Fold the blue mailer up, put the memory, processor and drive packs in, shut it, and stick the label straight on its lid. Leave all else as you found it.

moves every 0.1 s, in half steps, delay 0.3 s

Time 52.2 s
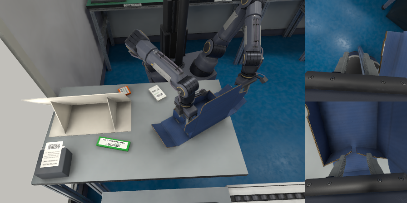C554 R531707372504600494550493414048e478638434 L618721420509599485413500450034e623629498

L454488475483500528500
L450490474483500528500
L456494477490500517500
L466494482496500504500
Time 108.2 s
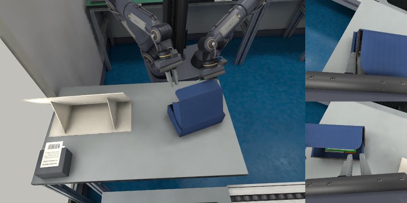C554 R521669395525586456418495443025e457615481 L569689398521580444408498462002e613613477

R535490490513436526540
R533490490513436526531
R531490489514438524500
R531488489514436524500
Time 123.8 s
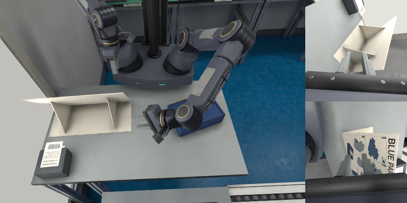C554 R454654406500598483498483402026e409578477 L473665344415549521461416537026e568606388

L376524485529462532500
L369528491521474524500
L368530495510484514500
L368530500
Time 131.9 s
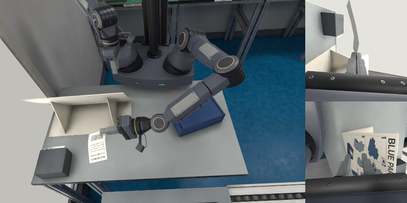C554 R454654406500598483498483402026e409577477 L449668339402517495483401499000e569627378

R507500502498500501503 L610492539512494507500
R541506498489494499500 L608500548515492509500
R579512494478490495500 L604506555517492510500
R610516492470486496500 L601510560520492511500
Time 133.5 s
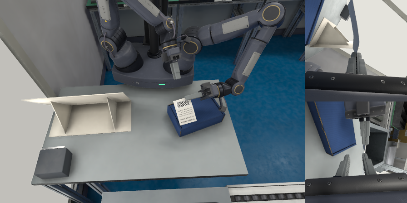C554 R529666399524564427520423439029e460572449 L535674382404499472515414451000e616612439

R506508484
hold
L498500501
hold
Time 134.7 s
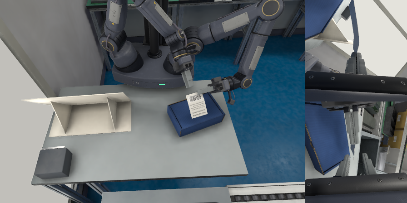C554 R536670393527559424520419444029e470576445 L545676389405497469520419445000e616610445

R507524478
R510532468498498501500
R512528466
R508518475
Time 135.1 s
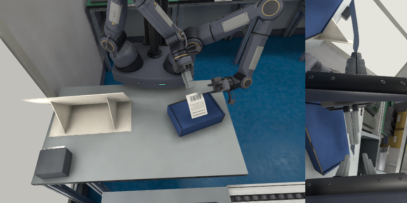C554 R537673391527559424520419444029e472577443 L545675389405498469520419445000e616610445

R504506484
R500500494
hold
hold
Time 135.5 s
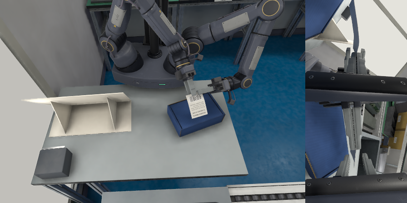C554 R539677385528559424521419445029e477580439 L545676389405498468520419445000e616610445

R499498502500500500495
hold
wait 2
R499500502500500500495
hold
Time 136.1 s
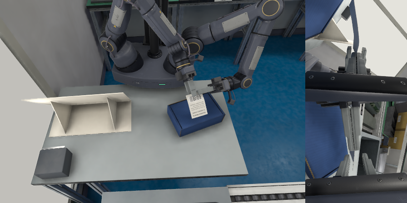C554 R539677385528559424521419445027e477580439 L545676389405497469520419445000e616610445

R499498502500500500495
hold
R497498503499500498496
hold
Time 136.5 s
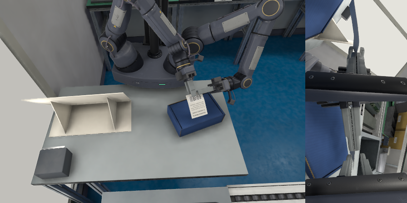C554 R539677385528559424521419445014e477580439 L545676389405497469520419445000e616610445

R498500501500500500497
hold
R498498501500500500497
hold
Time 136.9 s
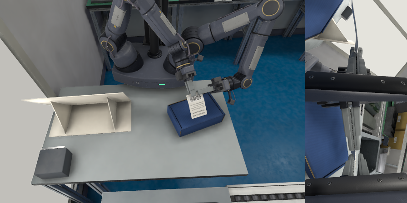C554 R539677385528559424520419445004e477580439 L545676389405497469520419445000e616610445

hold
L499498502500500500514
hold
hold
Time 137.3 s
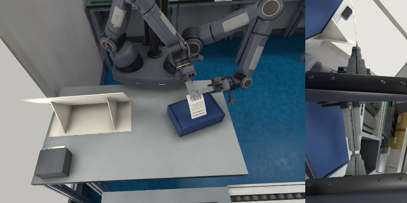C554 R539677385528559424521419445000e477580439 L545675389405497468520419445000e616610445

hold
L499500502
R496500501
L517500508
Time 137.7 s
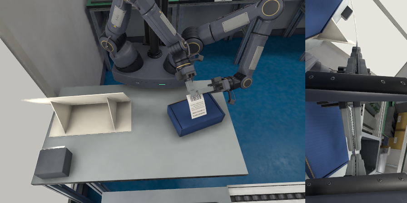C554 R540677385528559424521419445000e477580439 L545675389405497468521419445014e616610445

L549500520499502498500
L561500521491512490534
L545500513477528477500
L521500503469540467500
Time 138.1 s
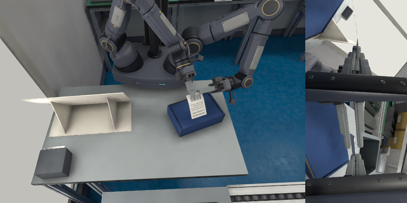C554 R539677384528559424520419445000e477580439 L549676390405498469520419445014e616609447

L510502497466544464500
L505502495464544464500
L505502495464544464500
L504502493465544462500
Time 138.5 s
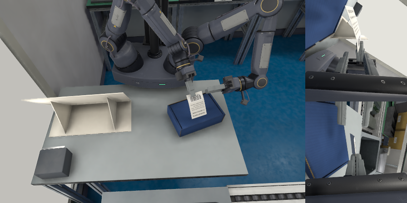C554 R539677384528559424520419445000e477580439 L556676391401514492490409461048e612605443

L506504492465544462500
L508504492464544464500
L510504489464544464500
L510502489466544464500e473474493
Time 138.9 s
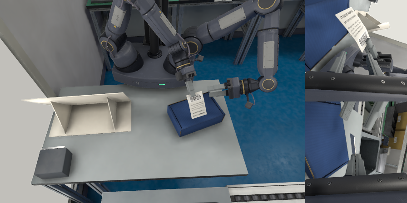C554 R539677385528559424520419445000e477580439 L558677390410541516458410493048e607600438

L509502487466542464500e472474497
R499500502 L511502487465544462500e469472500
R499502502 L510502485465544462500e467468500
R499506502 L510500483464544464500e466468505
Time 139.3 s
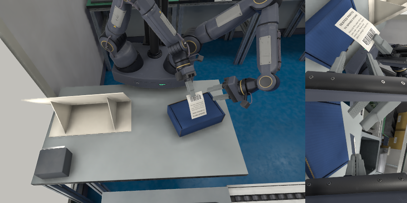C554 R539677384528559424520419445000e477580439 L560678387432568527440427532048e601594436

R499508502 L509500481464542464500
R497510503 L509500479466542464500
R497506503 L507498478466542464500
R498504501 L499500473466544464500
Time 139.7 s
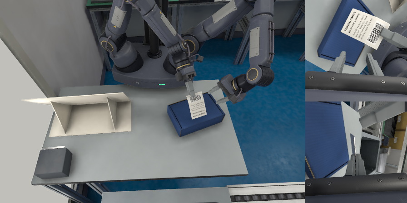C554 R539679385528559424520419445000e478581438 L563679383462589523440457567048e594588437

L487500466466544464500
R499500502 L466502464471534470500
L441506464483518484500
L441508474495506495500
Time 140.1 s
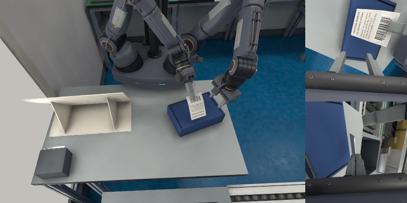C554 R539680384528559424520419445000e478581438 L563679377492599507458490590048e588583438

L465506486
hold
hold
hold
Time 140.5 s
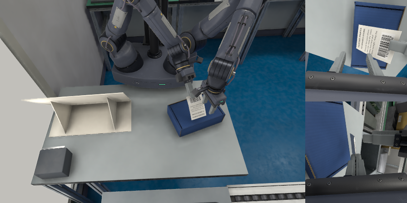C554 R539680384528559424520419445000e479581438 L553680370500600500466500594048e588585430

hold
L499498502
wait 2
R500508494511500503500
R501520489520500507500 L497500505
R499528496516500506500 L494510510
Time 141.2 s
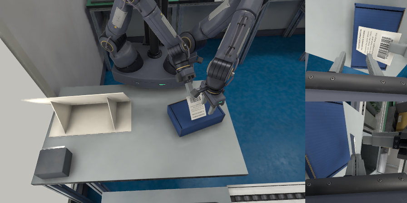C554 R539680385528559424520419445000e479581438 L553680371500600500466500594048e588585431

R495534512 L492522517
R493536527 L492534525
R488540534 L491542529e511512489
R486544533 L489548530
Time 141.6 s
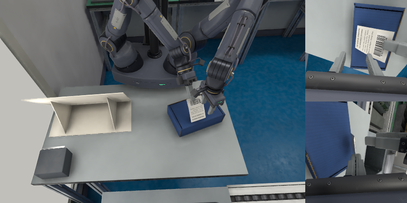C554 R540685383526567430523426437000e479583435 L553682372500600500466500594048e588585430

R488544526 L489546528
R491546521 L488540526
R494544518 L491534521
R497526511 L493536514
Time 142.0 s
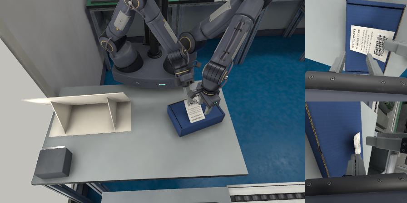C554 R537693389526567430523426437000e485586434 L551691377500600500466500594048e590588427

L494542510
L498538507
R499498502 L499526502
L499518502
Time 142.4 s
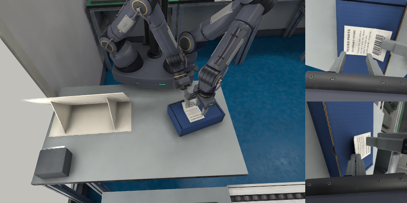C554 R537701392526567430523426437000e490590433 L550700381500600500466500594048e591591422

L499514502
L499514502
hold
hold
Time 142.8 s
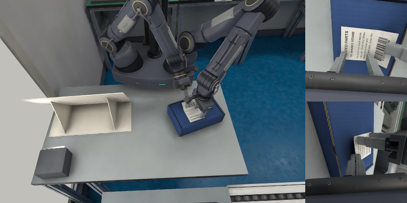C554 R537701392526567430523426437000e490590432 L550704381500600499466501594048e592593420

R499498502500498500514
hold
hold
hold
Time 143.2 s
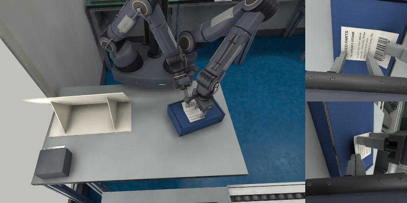C554 R537701392526567430523425438000e490590432 L550705381500600499466501594048e592593420

hold
hold
hold
hold
